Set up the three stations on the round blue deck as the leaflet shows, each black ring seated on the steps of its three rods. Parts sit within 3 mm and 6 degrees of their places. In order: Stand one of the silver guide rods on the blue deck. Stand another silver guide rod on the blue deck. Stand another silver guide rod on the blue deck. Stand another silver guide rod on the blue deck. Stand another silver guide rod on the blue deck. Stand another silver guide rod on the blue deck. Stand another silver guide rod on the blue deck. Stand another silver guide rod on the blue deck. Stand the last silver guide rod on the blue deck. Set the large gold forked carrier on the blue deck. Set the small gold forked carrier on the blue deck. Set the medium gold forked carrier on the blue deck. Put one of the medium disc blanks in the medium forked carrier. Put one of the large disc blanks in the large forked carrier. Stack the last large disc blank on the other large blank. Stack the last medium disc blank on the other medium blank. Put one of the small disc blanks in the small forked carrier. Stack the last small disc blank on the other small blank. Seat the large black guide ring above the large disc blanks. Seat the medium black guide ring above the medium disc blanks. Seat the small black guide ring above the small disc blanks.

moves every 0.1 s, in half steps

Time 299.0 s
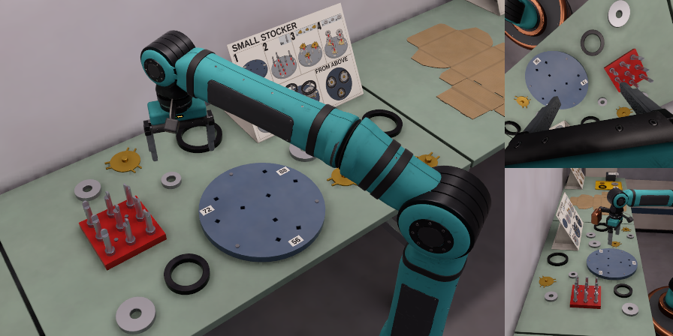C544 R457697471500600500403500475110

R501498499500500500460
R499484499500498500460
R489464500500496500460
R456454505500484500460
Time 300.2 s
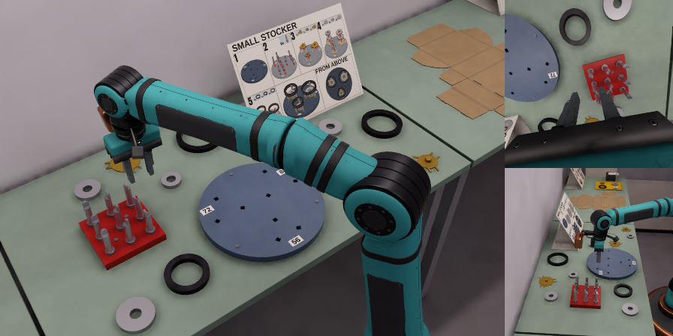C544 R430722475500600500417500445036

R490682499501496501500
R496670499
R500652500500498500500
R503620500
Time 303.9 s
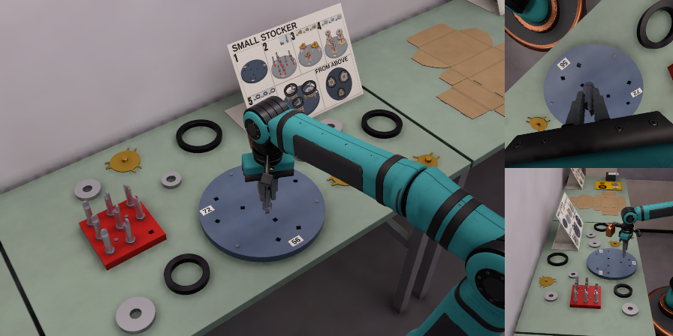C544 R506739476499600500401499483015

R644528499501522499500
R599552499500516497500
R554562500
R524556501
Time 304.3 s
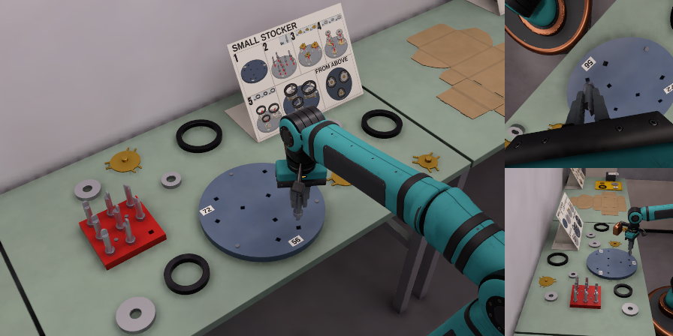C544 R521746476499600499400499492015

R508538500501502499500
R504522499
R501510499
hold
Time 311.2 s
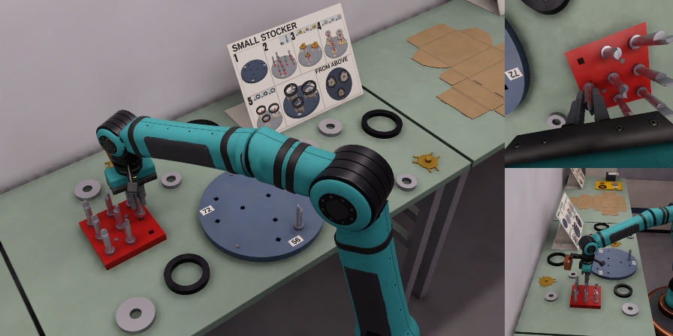C544 R421752486500600500413500451015

R568376519500510500500
R613404533500516500500
R650444544500522500500
R669470551500524500500
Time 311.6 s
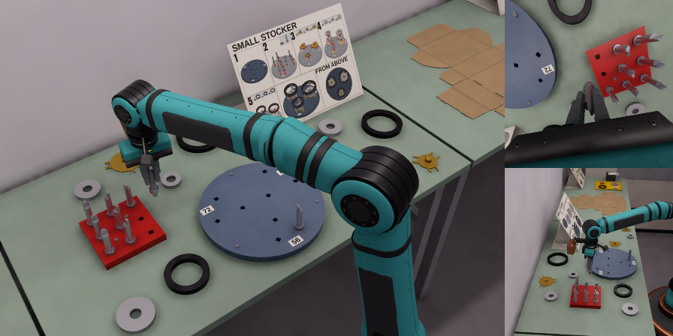C544 R435736491499600500410499457015

R677488551501526499500
R680496554501526499500
R681498552501526499500
R681498552501526499500
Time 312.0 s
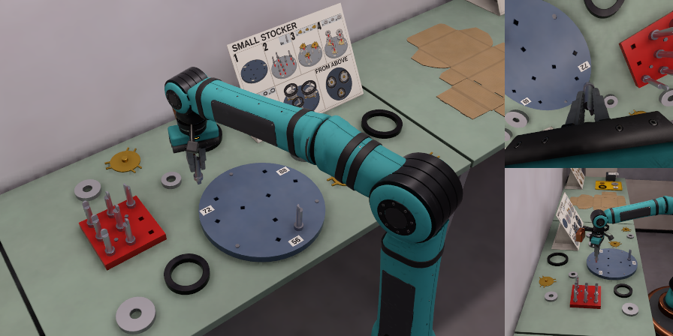C544 R463735499499600500404499471015

R681498555501526499500
R681498555501526499500
R681498555501528499500
R681500552500528497500
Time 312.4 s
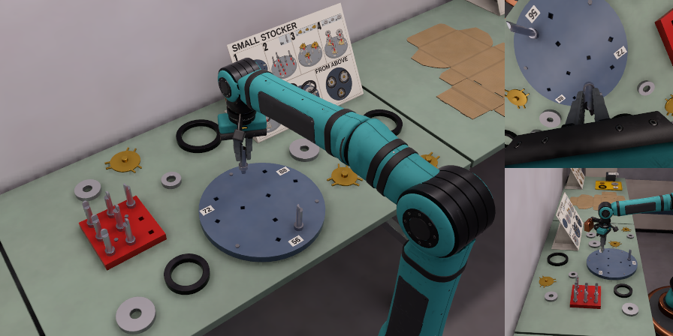C544 R491735508499600500401499485015

R680506554500526497500
R670520550500524497500
R630548539501518499500
R584574523501512499500
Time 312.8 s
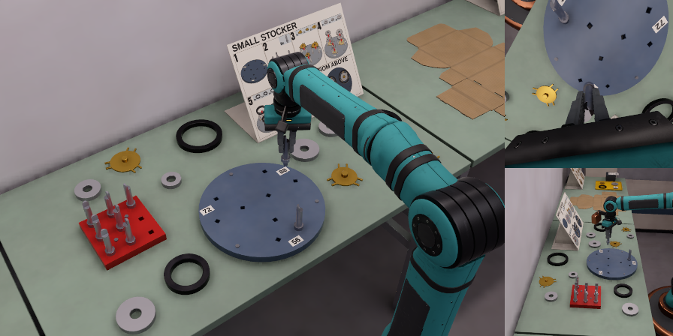C544 R517737516499600500400499499015

R543580511
R518568504
R506544500
R501524499
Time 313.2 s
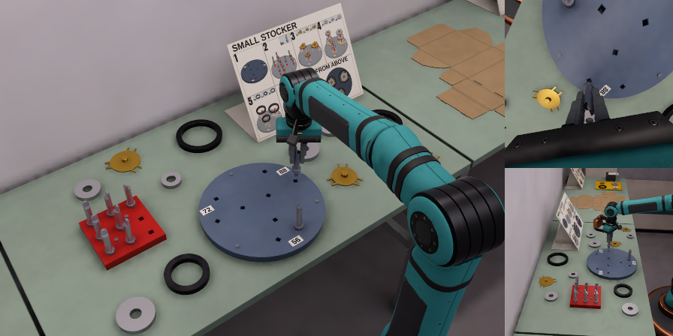C544 R522749518500600500400500501015

hold
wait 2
R501498499
hold
hold
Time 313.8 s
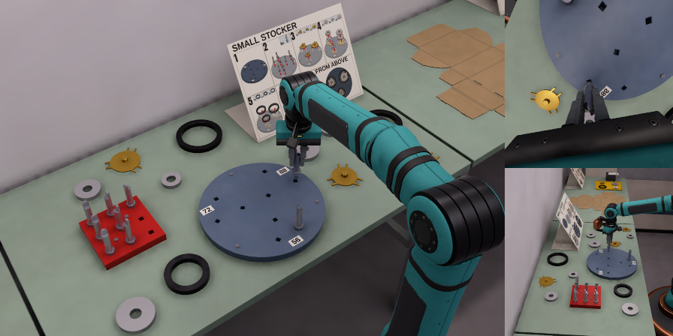C544 R522751518500600500400500501015

hold
R500510497
R500524497
R499534499
R500534500
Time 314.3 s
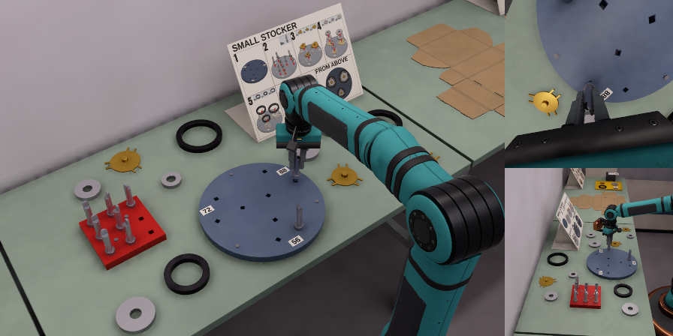C544 R522754518500600500400500501015

R501528499
R501518499
R501508499
hold
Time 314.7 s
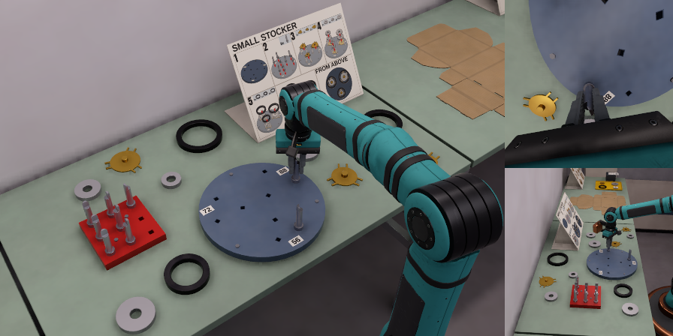C544 R522758518500600500400500501015

hold
hold
hold
R501500499500500500521
hold
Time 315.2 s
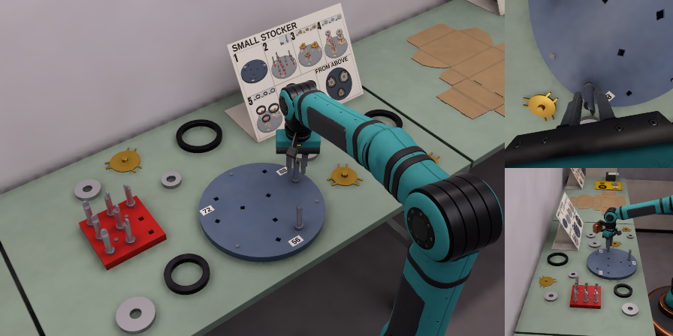C544 R522758518500600500400500501035

hold
hold
R501494499
R500474497
R500446497
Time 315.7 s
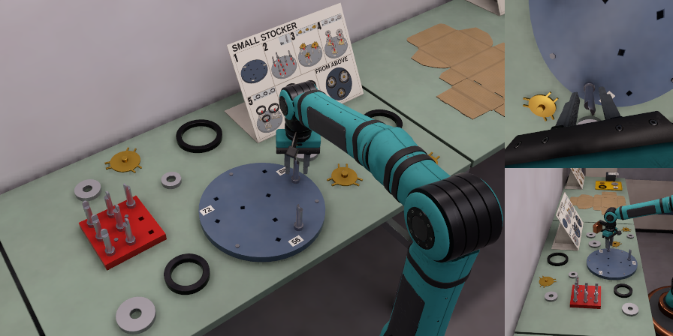C544 R522757518500600500400500501036

R497404497
R490372496
R456358490
R419364482
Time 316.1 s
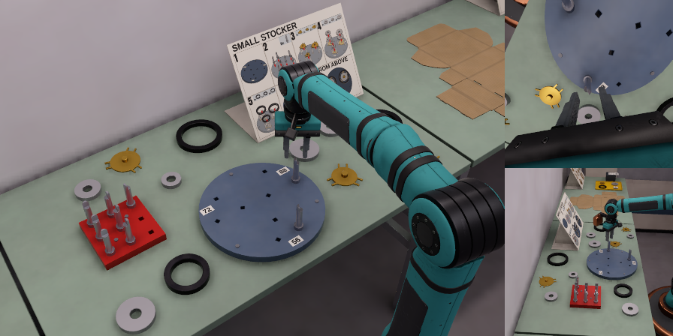C544 R520740518499600500400499501036

R378390475
R353418470
R336444467
R326462466
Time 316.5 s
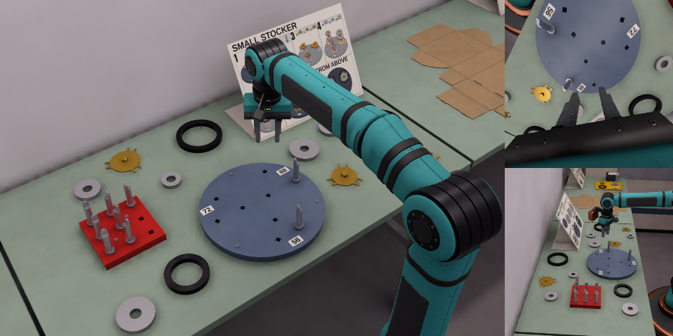C544 R500725514500600500400500501036

R322476465
R319486462
R319492462
R319496462
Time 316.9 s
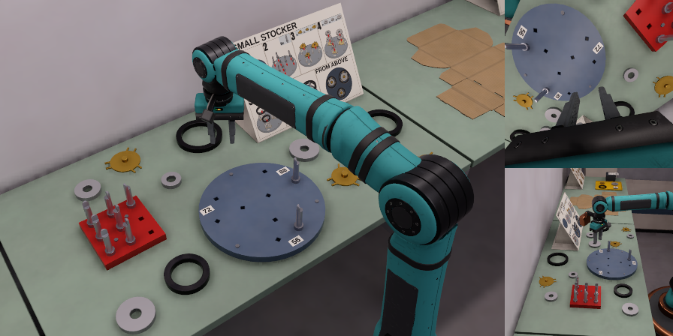C544 R472722508500600500400500501036

R317498463
R319500465
R319502465
R323508463
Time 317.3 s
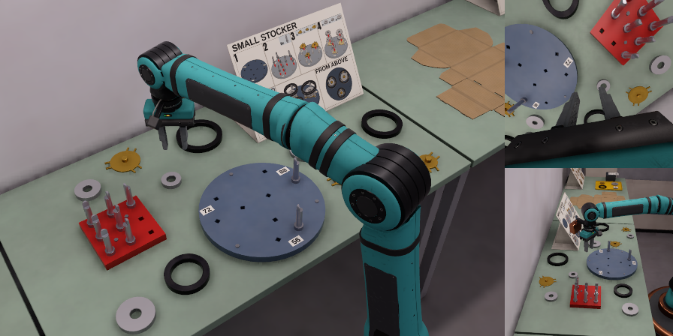C544 R443722503500600500400500501036

R333536464
R351572469
R387614475
R424642484
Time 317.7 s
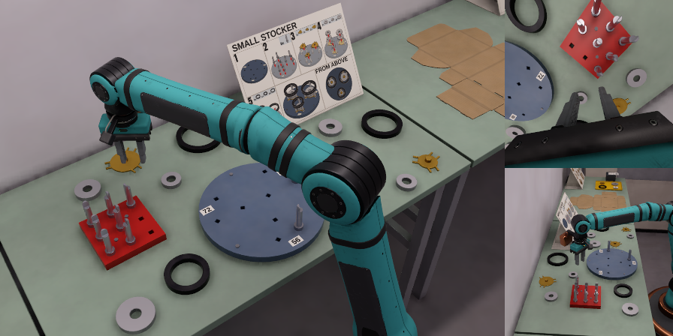C544 R419731498500600500400500501036

R459646490
R480632494
R493602496
R499572496
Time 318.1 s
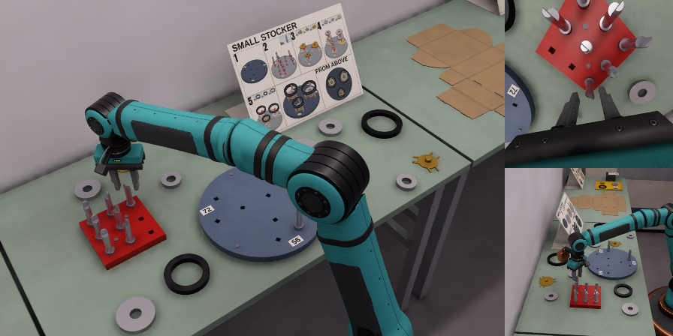C544 R413752497500600500400500501036

R501542499
R501522499
hold
R501504499
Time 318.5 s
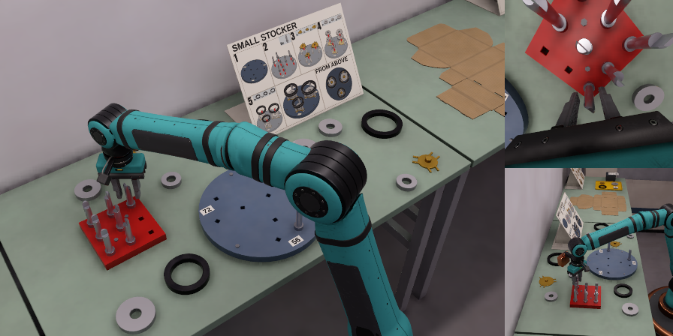C544 R413758497500600500400500501036

hold
hold
hold
hold
R503496500500500500464
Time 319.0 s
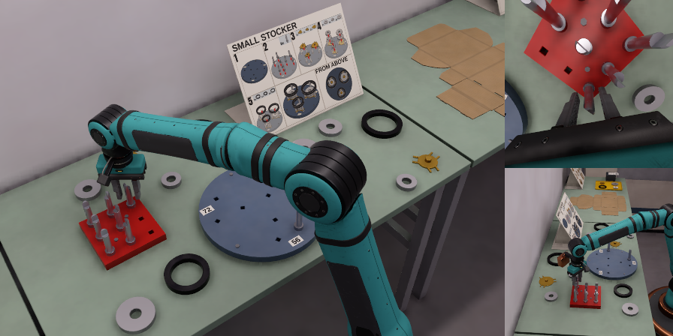C544 R413759497500600500400500501036

hold
hold
hold
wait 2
R503484497
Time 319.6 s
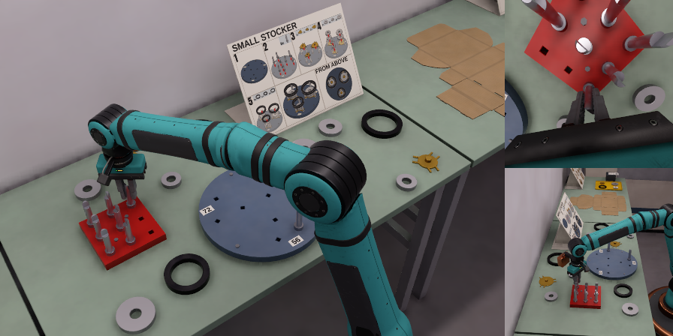C544 R413759497500600500400500501015

R503462497
R504428499
R510390501500496500500
R537376511500482500500
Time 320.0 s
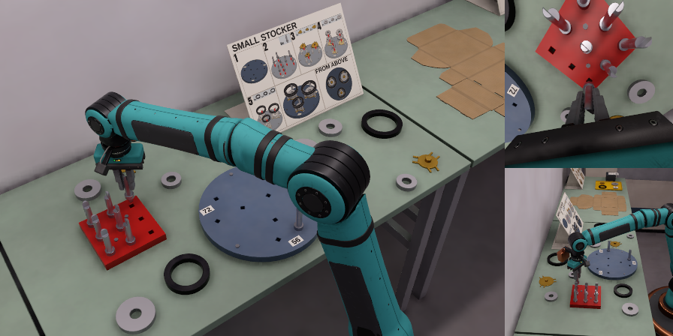C544 R414747497500600500400500500015

R575388523500462500500
R613420536500444500500
R637452543500432500500
R647476547500426500500
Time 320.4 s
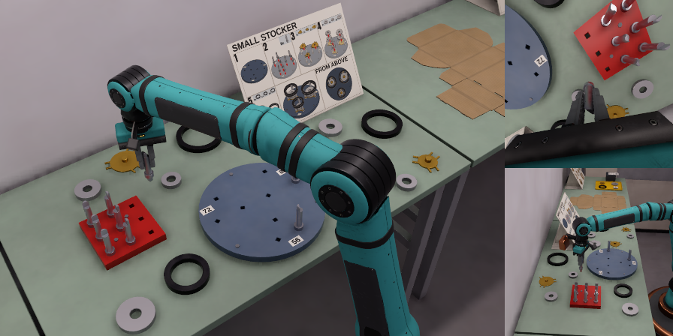C544 R431735503500600500404499470015

R652490548501424499500
R653496550501424499500
R653498550501424499500
R653498550500424500500
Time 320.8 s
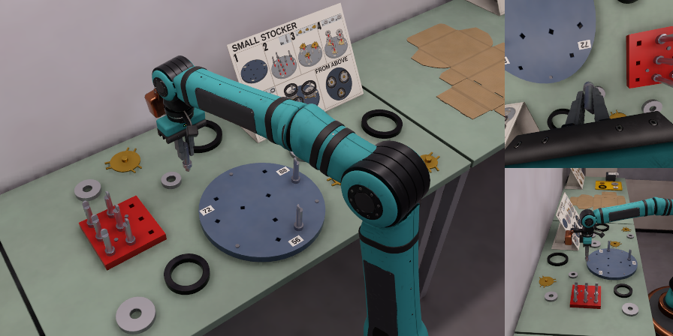C544 R454735511500600500425500434015

R652498548500424500500
R652502548500424500500
R652508548503424500500
R652516548503424500500
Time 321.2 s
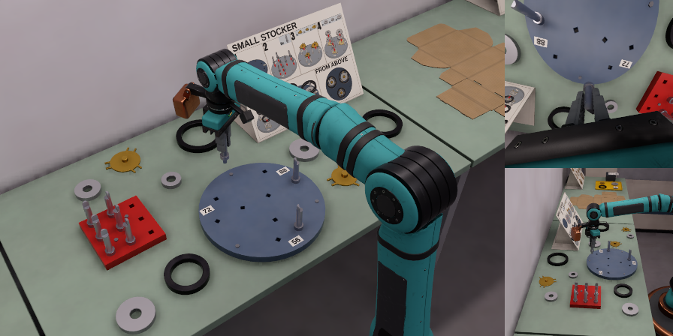C544 R478736519499600500458500409015

R652526548501424499500
R635540543501432499500
R609556535501446499500
R572560524500464500500
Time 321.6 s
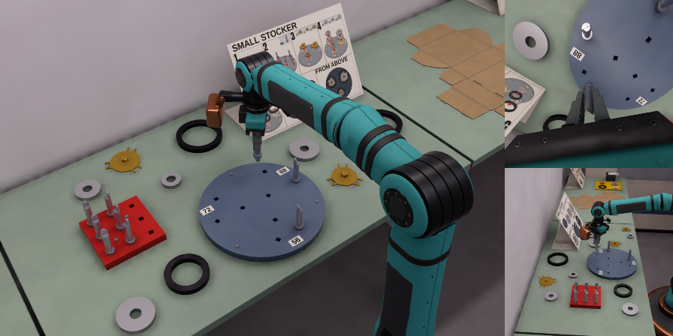C544 R498743526499600500493500400015

R541556512499480499500
R518540504
R507526501501496499500
hold
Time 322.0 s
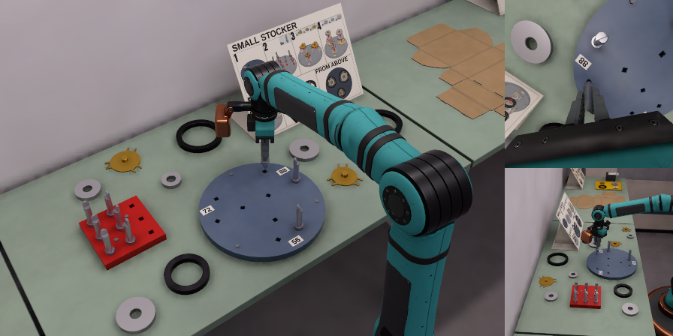C544 R501750528500600500499500400015

hold
hold
hold
R501508499
R501520499
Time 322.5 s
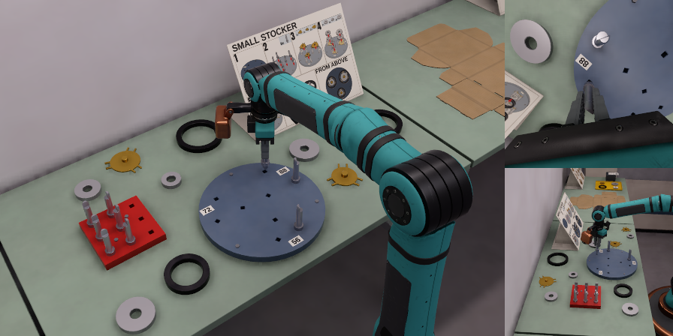C544 R501751528500600500499500400015

R501528499
R501530499
R500526497
R501524499500500500500
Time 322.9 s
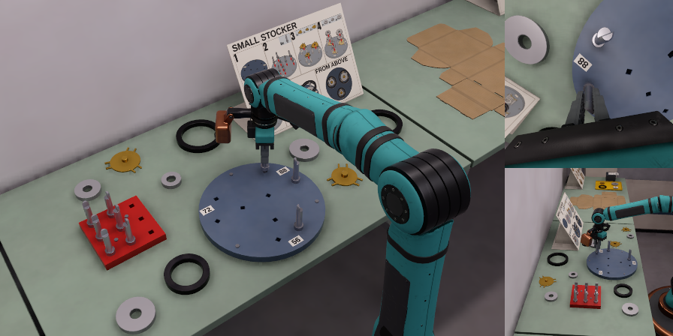C544 R501756528500600500499500400015

R501516499
R501510499
hold
hold
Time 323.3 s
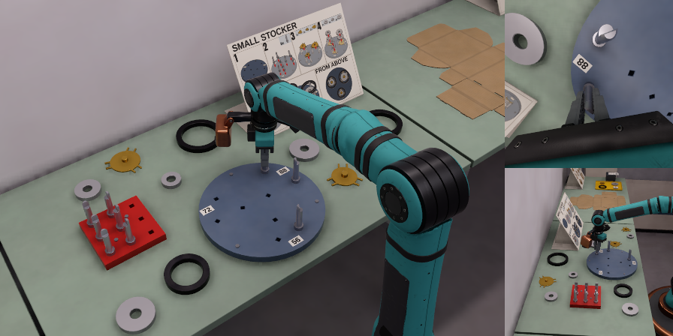C544 R501758528500600500499500400015

hold
R501496499
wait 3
R501498499500500500521
hold
hold
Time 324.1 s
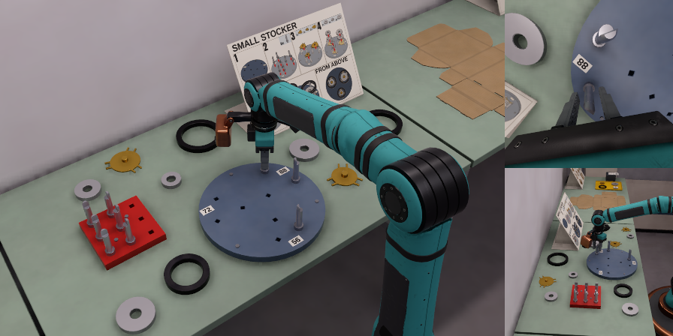C544 R501758528500600500499500400036

hold
R501490499
R501470499
R500438497
R497398494
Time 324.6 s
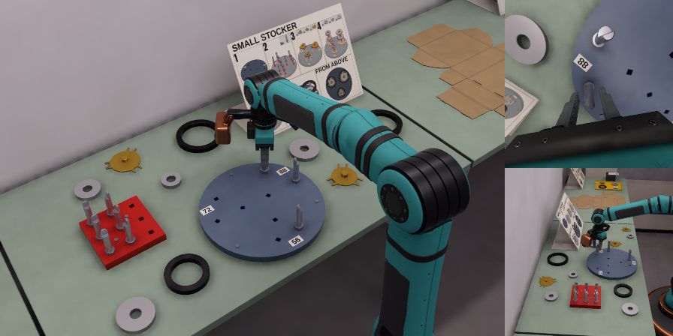C544 R501755528500600500499500400036

R486368486500504500500
R464352471500508500500
R440354452500512500500
R413370434500516500500
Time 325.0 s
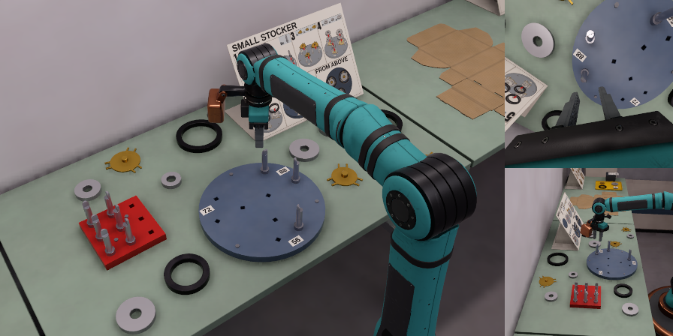C544 R496733524500600500496500400036

R392392419500520500500
R378420408500522500500
R368442401499524501500
R361462396499524501500
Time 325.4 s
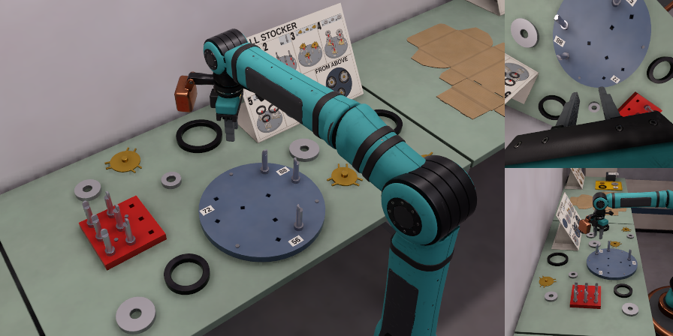C544 R478719511500600501485501401036

R358476394499526501500
R356488392499526501500
R356500392499526501500
R356510392499526501500
